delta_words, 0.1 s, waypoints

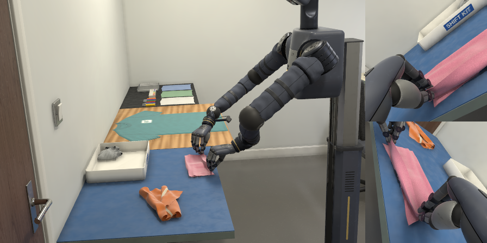R 54 716 2064, -15 96 -23, -54 -27 -80, 0, tips 13 40 125, 20 50 125, 4 48 126, -13 47 122, -28 48 109. L 88 713 1839, -43 90 -1, 90 43 3, 0, tips 15 -40 125, 20 -51 126, 4 -48 126, -13 -47 122, -28 -49 110. Base. Camera 748, -1 26 97, 100 6 0

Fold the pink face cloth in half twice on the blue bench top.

R down 2t504521492i499488495m501495497r500501500l500501500 L down 2 tipaway 0t502479492i499513495m500506497r500500500l500499500 B500500500
